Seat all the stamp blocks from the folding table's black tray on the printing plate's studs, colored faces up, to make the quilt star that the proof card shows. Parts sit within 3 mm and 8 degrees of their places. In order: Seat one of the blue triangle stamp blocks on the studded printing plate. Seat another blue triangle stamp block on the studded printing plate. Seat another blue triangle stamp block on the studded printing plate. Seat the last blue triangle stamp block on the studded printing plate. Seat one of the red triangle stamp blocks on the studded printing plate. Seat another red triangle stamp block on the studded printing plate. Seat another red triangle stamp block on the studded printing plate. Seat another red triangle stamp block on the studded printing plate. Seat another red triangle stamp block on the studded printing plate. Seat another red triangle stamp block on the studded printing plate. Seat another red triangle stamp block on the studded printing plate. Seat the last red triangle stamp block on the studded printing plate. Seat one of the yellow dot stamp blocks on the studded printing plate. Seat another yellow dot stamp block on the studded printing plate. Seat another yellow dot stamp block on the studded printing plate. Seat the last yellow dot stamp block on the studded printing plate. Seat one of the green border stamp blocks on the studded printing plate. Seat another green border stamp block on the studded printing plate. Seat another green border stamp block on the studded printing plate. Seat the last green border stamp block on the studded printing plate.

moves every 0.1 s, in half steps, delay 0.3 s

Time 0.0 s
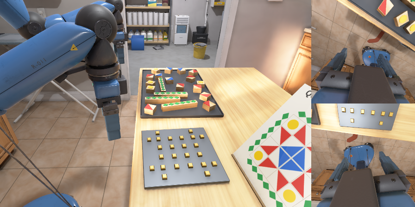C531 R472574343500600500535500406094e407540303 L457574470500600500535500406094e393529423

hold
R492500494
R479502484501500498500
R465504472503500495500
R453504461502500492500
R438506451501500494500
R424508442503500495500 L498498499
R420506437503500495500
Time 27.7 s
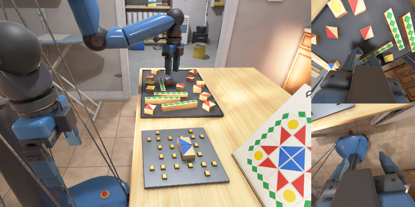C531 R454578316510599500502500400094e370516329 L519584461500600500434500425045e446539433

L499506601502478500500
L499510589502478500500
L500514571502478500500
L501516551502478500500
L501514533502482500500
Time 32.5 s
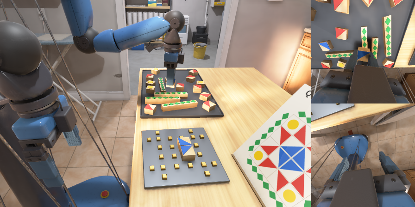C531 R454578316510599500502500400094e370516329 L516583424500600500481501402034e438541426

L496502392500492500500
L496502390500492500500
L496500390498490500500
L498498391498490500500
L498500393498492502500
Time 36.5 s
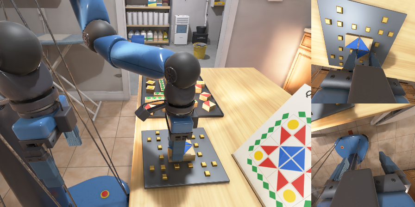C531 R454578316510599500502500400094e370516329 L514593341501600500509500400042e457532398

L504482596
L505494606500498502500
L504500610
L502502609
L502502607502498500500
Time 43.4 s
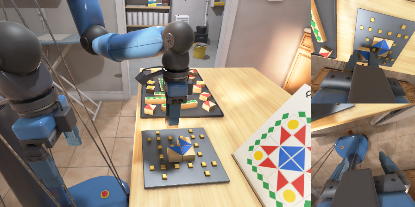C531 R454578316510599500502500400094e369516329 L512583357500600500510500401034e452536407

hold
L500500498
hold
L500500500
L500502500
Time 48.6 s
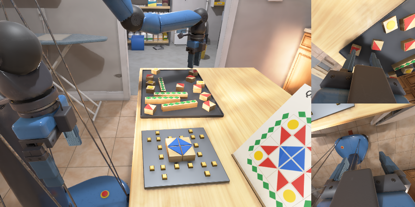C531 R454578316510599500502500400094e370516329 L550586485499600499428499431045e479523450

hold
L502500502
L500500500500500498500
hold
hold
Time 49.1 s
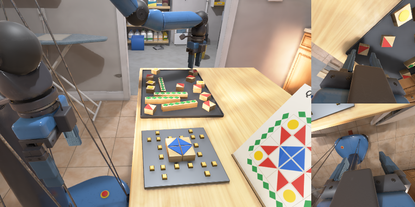C531 R454578316510599500502500400094e370516329 L552589489500600500423499437045e481520453

L500512498500504500500
L499526496500508500500
L499532496
L500532498500502500500
L500522500
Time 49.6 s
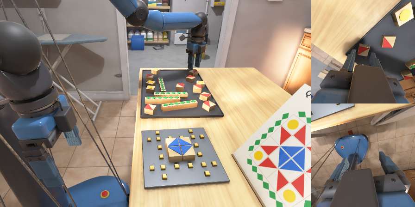C531 R454578316510599500502500400094e370516329 L552591489500600500421500438045e481520453

L500512500
hold
hold
L500500500500500500477
L498500500
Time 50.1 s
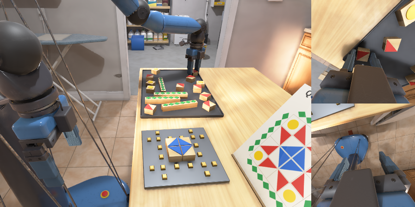C531 R454578316510599500502500400094e370516329 L552597488500600500420500440045e482519453

hold
hold
hold
hold
hold
hold
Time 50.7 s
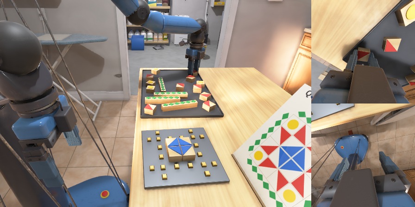C531 R454578316510599500502500400094e370516329 L552597488500600500420500440034e482519453

L500486500
L500472500
L499458496
L496448487
L490452460500504500500
L484464431500508500500
L479480410500510502500
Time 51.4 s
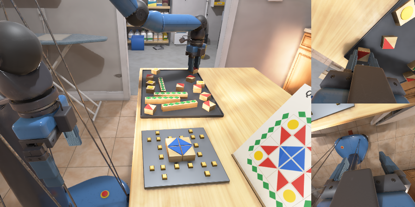C531 R454578316510599500502500400094e370516329 L551590488500600500420500440034e480522452

L474492399500512502500
L473500395500512502500
L473500395500512500500
L475500395498512500500
L475502397498512502500
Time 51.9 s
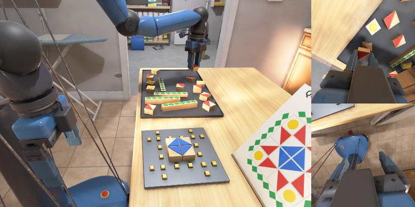C531 R454578316510599500502500400094e370516329 L546583466500600501415500447034e470531439

L475502397498512502500
L475500397500512500500
L475500395500510500500
L475500395498510500500
L473500397498512500500
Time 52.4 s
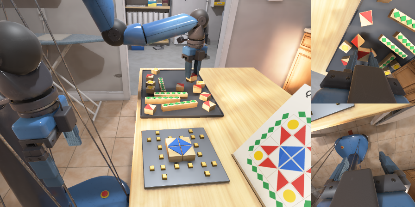C531 R454578316510599500502500400094e370516329 L539583438500600500410500457034e460536429

L475500397498512500500
L475500397498512502500
L475500397500512502500
L475500397500512500500
L475498397498512500500
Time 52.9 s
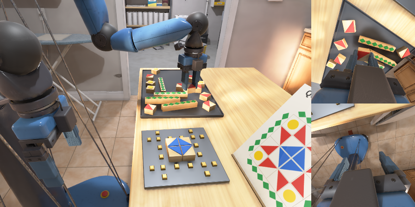C531 R454578316510599500502500400094e370516329 L533583412500600500406501466034e455538423

L477500397498512500500
L477502397498512500500
L478506406498512500500
L480508418500510500500
L483512435500510500500
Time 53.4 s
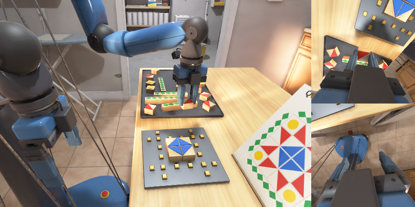C531 R454578316510599500502500400094e370516329 L525584380500600500402500478034e455537414

L489516450498512500500
L493516469498510502500
L494510483500508502500
L499504494500504500500
hold
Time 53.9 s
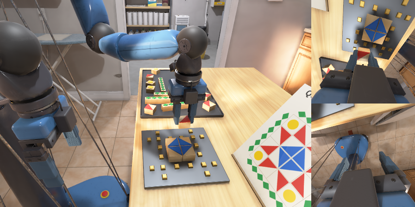C531 R454578316510599500502500400094e370516329 L521586362500600500401500487034e456535408

L500500500
hold
L500502500
L500510500
L500520500
L498524498
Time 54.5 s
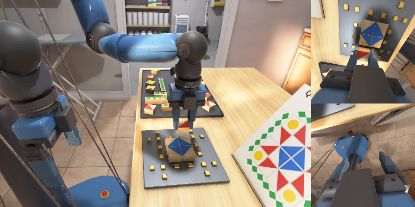C531 R454578316510599500502500400094e370516329 L521588360500600500400500491034e456535407

L501522496
L501516496
L500510498
L500512500
L500516500498500500510
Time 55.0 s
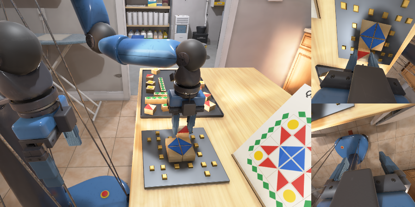C531 R454578316510599500502500400094e370516329 L521594359500600500400500491034e457535407

L498512500498500500508
hold
hold
L500500500
hold
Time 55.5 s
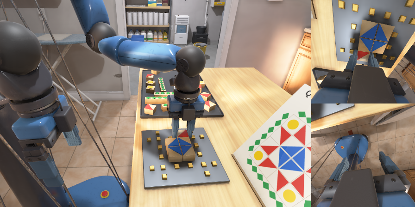C531 R454578316510599500502500400094e370516329 L521596359500600500400500491039e456535407

hold
hold
hold
L500486500
L500472500
L503458507
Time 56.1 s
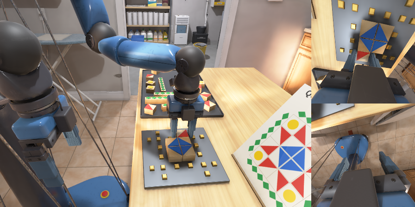C531 R454578316510599500502500400094e370516329 L521597359500600500400500491042e456535407

L505450519500498500503
L511456548500494500500
L517470575500490500500
L520484594502486500500
L523494603502482500500
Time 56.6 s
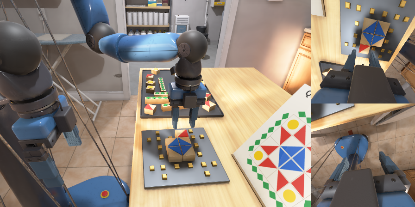C531 R454578316510599500502500400094e370516329 L522586364500600499401500489044e456536409

L525500607500480500500
L525500605500480500500
L523500604502482500500
L525500607502482500500
L525500607502482500500
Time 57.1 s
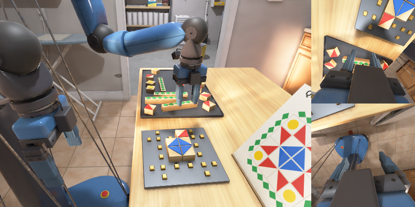C531 R454578316510599500502500400094e370516329 L528584392500600499404500473045e453538418

L525500605502480500500
L527500605500480500500
L527500605500482500500
L525500607502482500500
L525500605502482498500
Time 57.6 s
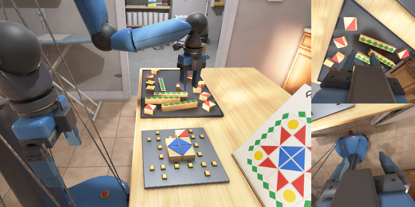C531 R454578316510599500502500400094e370516329 L535584421500600499410499456045e456537425

L525500605502482498500
L525502605502480500500
L522506596502480500500
L520510584500482500500
L514514567500482500500
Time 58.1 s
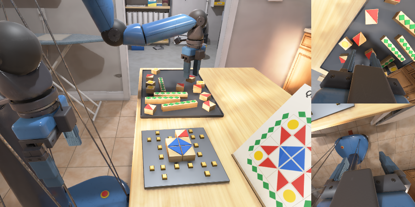C531 R454578316510599500502500400094e370516329 L541584451500600499420500440045e464534434

L511516550502482498500
L507514531502484498500
L506510517500488500500
L501506506
hold
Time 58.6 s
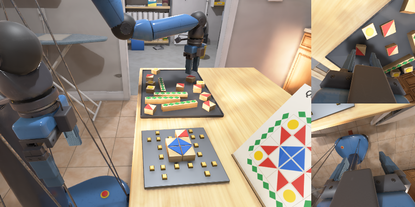C531 R454578316510599500502500400094e370516329 L545588468500600500431500428045e470531441

hold
hold
L500512500502498500500
L498526502502496500500
L498534500500496500500
L500532500
